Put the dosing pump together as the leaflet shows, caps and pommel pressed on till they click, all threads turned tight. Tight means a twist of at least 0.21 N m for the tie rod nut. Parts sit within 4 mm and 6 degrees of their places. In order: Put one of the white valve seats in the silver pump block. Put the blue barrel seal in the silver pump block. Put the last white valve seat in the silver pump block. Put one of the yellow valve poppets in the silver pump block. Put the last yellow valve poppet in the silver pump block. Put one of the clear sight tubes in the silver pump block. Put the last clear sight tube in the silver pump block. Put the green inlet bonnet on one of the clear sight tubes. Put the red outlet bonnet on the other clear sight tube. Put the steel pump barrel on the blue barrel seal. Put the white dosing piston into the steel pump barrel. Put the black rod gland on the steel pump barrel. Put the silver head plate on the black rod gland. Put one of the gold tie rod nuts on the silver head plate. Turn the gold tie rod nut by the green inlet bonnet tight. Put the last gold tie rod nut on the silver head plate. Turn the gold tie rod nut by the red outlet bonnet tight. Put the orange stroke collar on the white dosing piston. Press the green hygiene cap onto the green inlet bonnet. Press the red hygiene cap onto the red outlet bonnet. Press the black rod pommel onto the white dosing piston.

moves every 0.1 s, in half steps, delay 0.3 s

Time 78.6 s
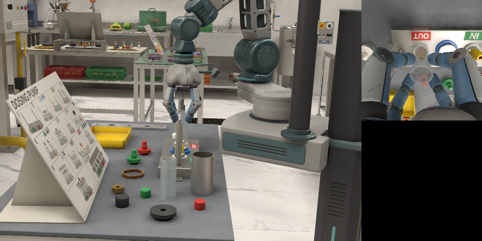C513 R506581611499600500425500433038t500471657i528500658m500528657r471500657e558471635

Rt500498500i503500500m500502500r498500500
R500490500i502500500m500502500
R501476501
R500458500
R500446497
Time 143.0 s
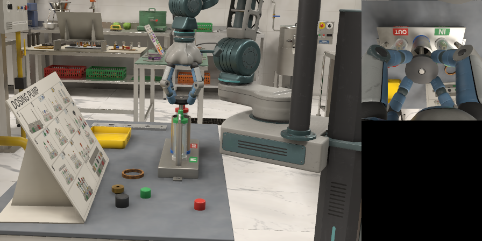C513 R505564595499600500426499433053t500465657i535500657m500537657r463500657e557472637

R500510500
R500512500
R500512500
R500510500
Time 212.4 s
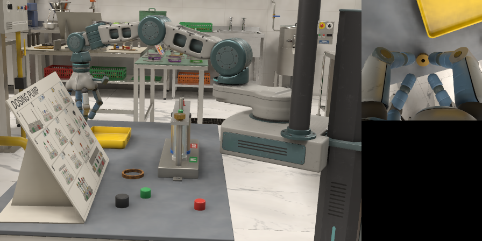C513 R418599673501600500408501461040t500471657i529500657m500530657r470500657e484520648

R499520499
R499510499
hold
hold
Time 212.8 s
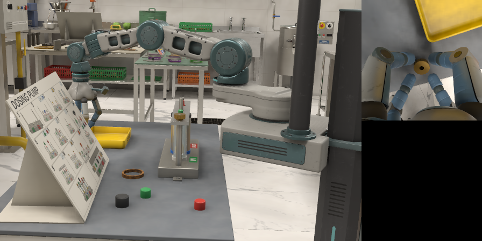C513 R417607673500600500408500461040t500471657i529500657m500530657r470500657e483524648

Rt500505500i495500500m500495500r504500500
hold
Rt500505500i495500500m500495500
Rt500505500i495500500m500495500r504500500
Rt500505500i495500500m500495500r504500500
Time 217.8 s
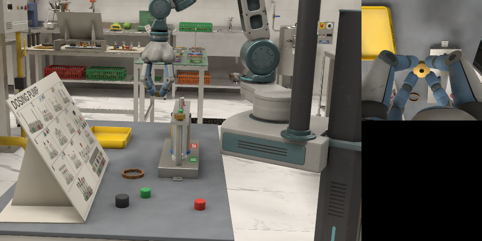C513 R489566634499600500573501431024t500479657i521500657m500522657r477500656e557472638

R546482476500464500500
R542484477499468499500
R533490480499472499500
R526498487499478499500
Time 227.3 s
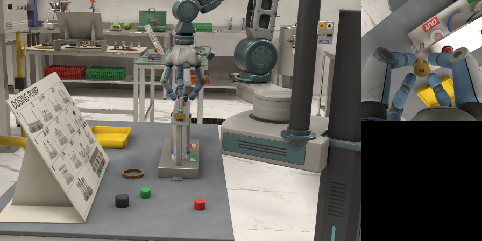C513 R506568625500600501404500473037t500472657i528500657m500528657r471500657e570471639

R499500499500388500500
R500500500500388500500
R500500500500388500500
R500500500500386500500
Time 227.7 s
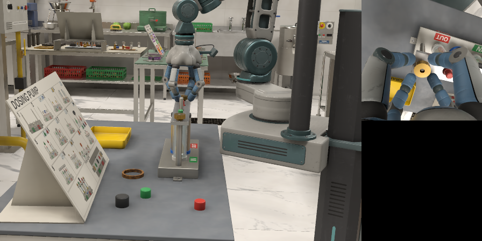C513 R506568625500600501465501406037t500472657i528500657m500528657r471500657e570471639

R500500500500386500500
R500500500500388500500
R500500500500388500500
R500498500500396500500
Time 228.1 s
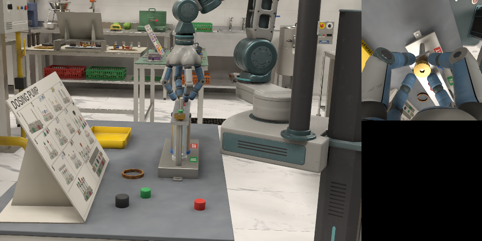C513 R506568625500600500546500411037t500472657i528500657m500528657r471500657e570471639

R501498501500434500500
R501498501501476499500
hold
hold
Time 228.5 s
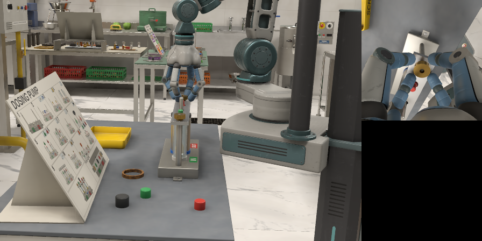C513 R506568625500600500593500463037t500472657i528500657m500528657r471500657e570471639

hold
Rt500505500i496500500m500495500r505500500
hold
Rt500505500i496500500m500495500r505500500
Rt500505500i496500500m500495500r505500500
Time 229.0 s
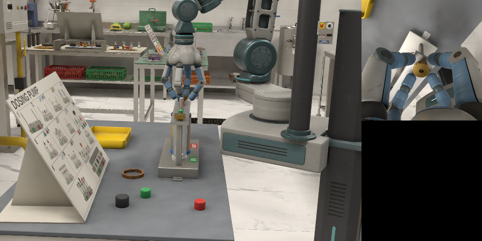C513 R506568625501600500596500473037t500472657i528500657m500528657r471500657e570471639

Rt500505500i496500500m500495500r505500500
Rt500500499i496500501m500499500r500500499
Rt500499499i496500500m500500499r500500499
R500500500t500505498i497500498m500494497r507500497
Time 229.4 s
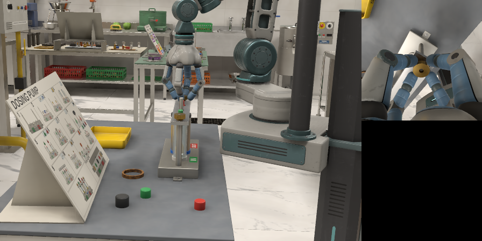C513 R506568625501600500596500473027t500478658i523500657m500523658r476500658e570471639

Rt500510497i491500495m500487495r514500495
Rt500511496i489500494m500485494r516500494
R500500500500506500500i488500494
R500500500500546500500
R500498500501588501500
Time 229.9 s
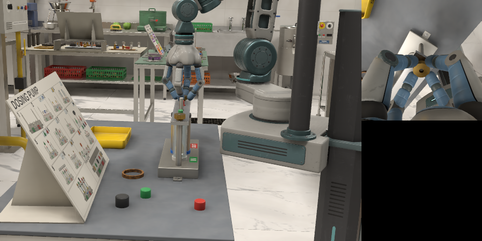C513 R506568625501600500596500472024t500479658i521500657m500522658r478500657e569471639

R500498500501608501500t500510496i488500494m500485493r515500493
R500500500500612500500t500511495i486500493m500483492r517500492
R500500500500614500500t500513494i484500492m500481491r518500491
R500498500500614500500i483500491m500480490r519500490
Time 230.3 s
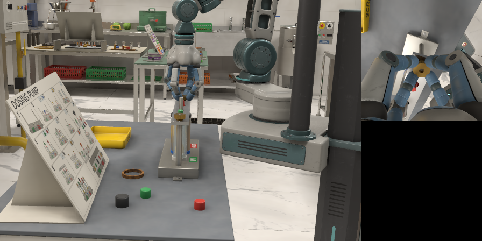C513 R506568625500600501576500435024t500479657i521500657m500522658r478500658e570471639

R499498501500612500500
R499498501500612500500r519500491
R499498501501614501500
R499498501501614501500
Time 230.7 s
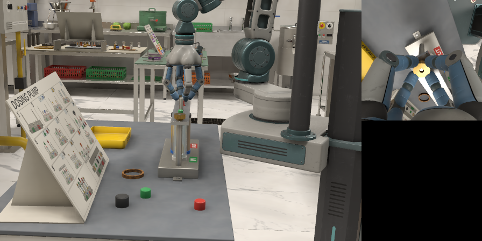C513 R507568625500600500503500400023t500479657i521500657m500522658r478500657e570472639

R499498501500612500500e497496503
R499498501500612500500
R500498503500614500500
R499498501500614500500
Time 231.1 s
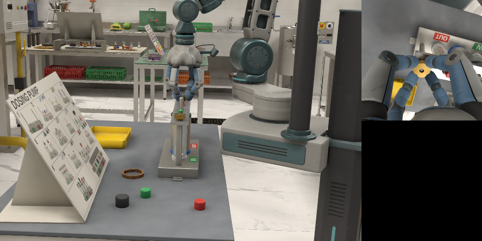C513 R507568625500600501428501431023t500479657i521500657m500522658r478500657e570471639

R500498503499614501500
R500498503500612503500
R500498503500612500500
R500498503500614500500
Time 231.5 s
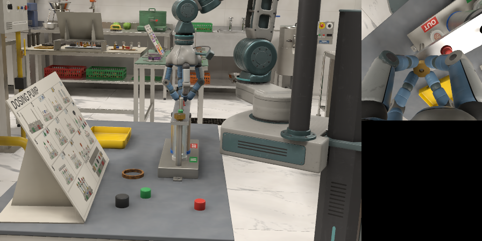C513 R506568625500600501400500507023t500479657i521500657m500522658r478500658e570471639

R500498503500614500500
R500498503500614500500
R500498503500612500500
R500498503501612501500
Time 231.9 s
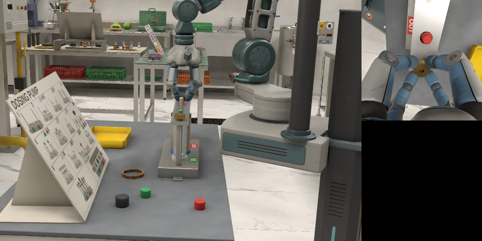C513 R506568625500600500438500579023t500479657i521500657m500521658r478500658e570471639

R501498501501614501500
R501498501500614500500e500496503
R501498501500612500500
R501498501501606501500
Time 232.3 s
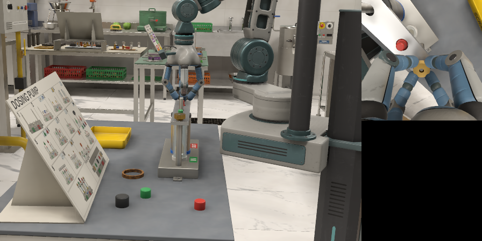C513 R506568625500600500516499599023t500479657i521500657m500521658r478500658e570472639

R501498501500568500500
hold
Rt500511495i486500493m500483492r516500492
Rt500512495i484500492m500482491r518500491
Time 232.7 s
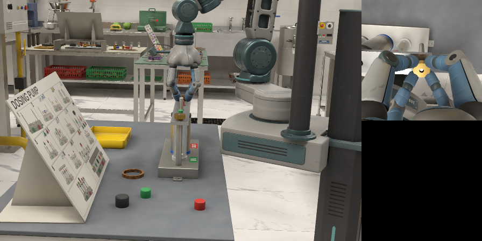C513 R506568625500600501581499559023t500479657i521500657m500521658r478500658e570471639

Rt500510496i487500494m500485493r514500493
Rt500503499i496500498m500495498r505500498
Rt500499500i501500500m500501500r499500500
Rt500497500i503500500m500503500r497500500
Rt500495500i505500500m500505500r495500500
Rt500494499i507500500m500506499r494500499
Ri505500500r496500499
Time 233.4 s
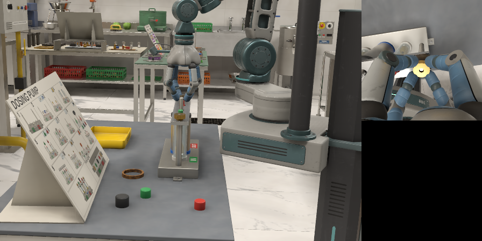C513 R506568625500600500583500555027t500477658i522500657m500523658r476500658e570471639

Rm500502500r498500500
R500500500500494500500
R500500500500454500500
R500500500500412500500t500501500
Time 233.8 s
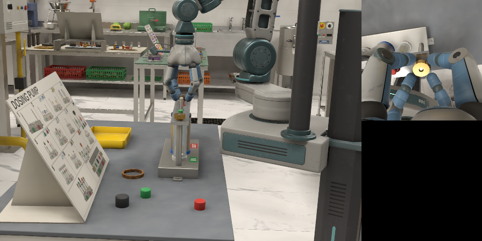C513 R506568625500600500583500556038t500471657i528500657m500528657r471500657e570471639

R500500500500392500500
R500500500500388500500
R500500500500386500500
R500500500500386500500
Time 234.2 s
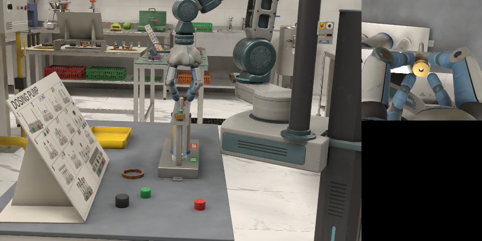C513 R506568625500600500553500585038t500471657i529500657m500528658r471500658e570471639

R500500500500388500500
R500498500500388500500
R500498500500388500500
R500500500500388497500
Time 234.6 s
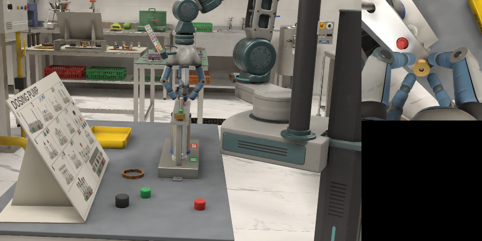C513 R506568625500600500472500596038t500472657i529500657m500528658r471500658e570471639

R500500500501388499500
R500500500500388500500
R500500500500388500500
R500500500500388500500
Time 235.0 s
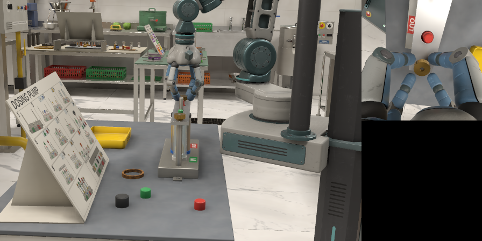C513 R507568625500600500410500544038t500472657i529500657m500528658r471500658e570471639

R500500500501386499500
R500500500501386499500
R500500500499388499500
R500500500499388499500
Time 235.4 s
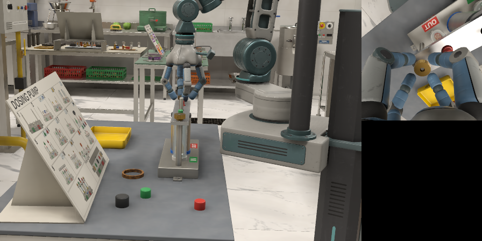C513 R506568625500600500407500463038t500472657i529500657m500528658r471500658e570471639

R500500500500388500500
R500500500500388500500
R500500500500388500500
R500500500500388500500
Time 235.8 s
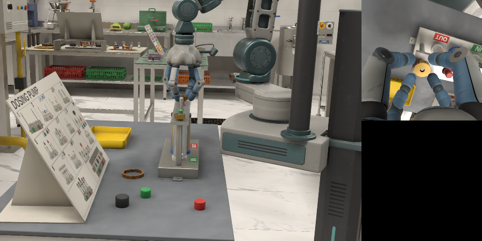C513 R507568625501600500465500406038t500472657i529500657m500528658r471500658e570471639

R500500500500388500500
R500500500500388500500
R500500500500386500500
R500500500500394500500
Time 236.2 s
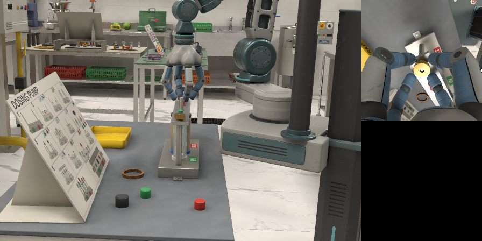C513 R507568625501600500546500411038t500472657i529500657m500528658r471500658e570471639

R500500500500434500500
R500500500500476500500
hold
hold
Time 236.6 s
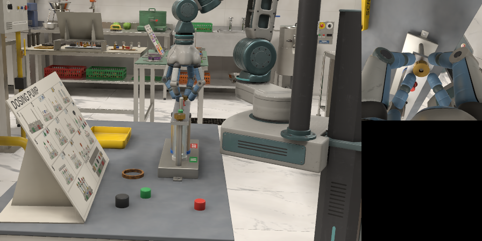C513 R506568625501600500595499469038t500472657i529500657m500528658r471500658e569471639

Rt500504501i496500501m500495500r506500500
hold
Rt500505500i496500500m500495500r506500500
Rt500506500i494500500m500495500r506500500
Rt500506500i494500500m500495500r501500500
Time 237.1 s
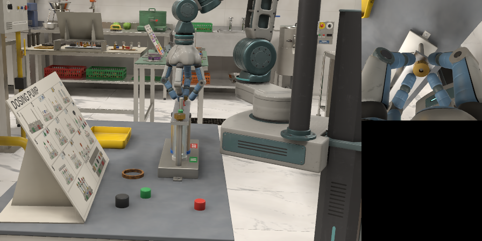C513 R507568625501600500596499473034t500474658i527500658m500526658r473500658e569471639

Rt500501500m500499500r500500499
R500502500t500504498i497500498m500495498r507500497
R500502500t500509495i490500495m500488494r515500494
Rt500511495i487500493m500485493r518500493
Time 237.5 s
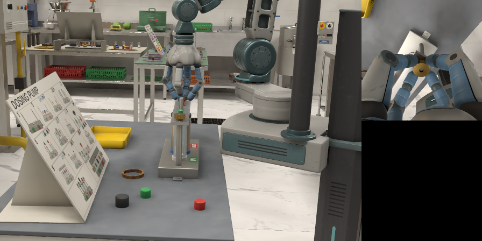C513 R506568625501600500596499473027t500478659i522500658m500523659r475500659e570471639

Rr516500493
R500500500500508500500
R500500500501546501500
R500500500501588501500
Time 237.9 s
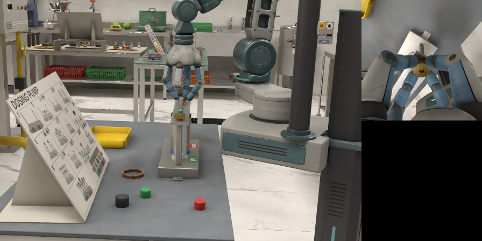C513 R506568625501600500596499473025t500479658i521500657m500522658r477500658e569471639

R500500500500608500500i487500494m500485493r516500493
R500500500500612500500t500511495i485500493m500483492r518500492
R500500500501612501500t500512495i483500492m500481491r519500491
R499500501501614501500t500513494i483500491m500480490r520500490
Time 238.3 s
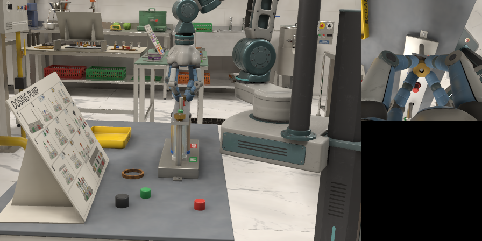C513 R506568625500600500569500427025t500479658i521500657m500522658r478500658e570471639

R499500501500614500500
R499500501500612500500i482500491
R499500501500612500500
R499498501500614500500e498496504
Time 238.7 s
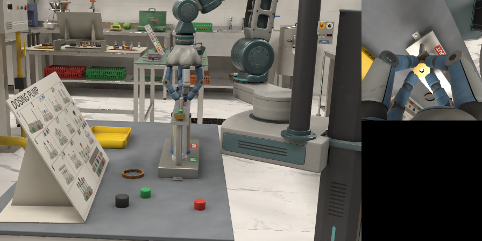C513 R506568625500600501492501400024t500479657i521500657m500522658r478500658e570472639

R499498501500614500500
R501498501500612503500
R499500501500612500500
R499498501500614500500
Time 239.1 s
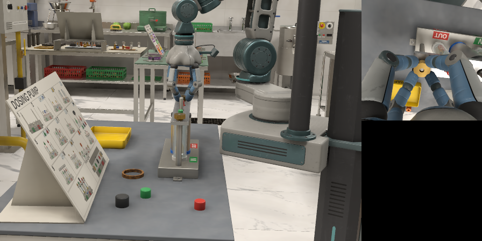C513 R507568625500600500421501439024t500479657i521500657m500522658r479500658e569471639

R499498501500614500500
R499498501501612501500
R500498503501612501500
R500498503500614500500
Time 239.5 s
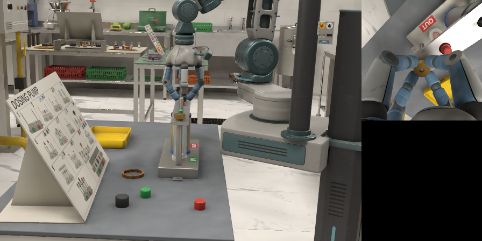C513 R506568625501600500402500517024t500479657i521500657m500522658r479500658e569471639

R500498503499614501500
R500498503500614500500
R500498503501612501500r518501491
R500498503501612501500
